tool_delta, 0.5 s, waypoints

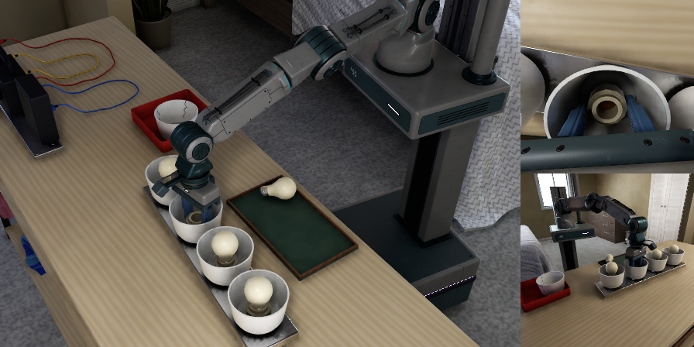R -142 1031 1034, -1 100 -1, -71 0 70, 51. Camera 1087, 0 65 76, 100 0 0

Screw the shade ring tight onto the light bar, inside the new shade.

R500500500500500491515
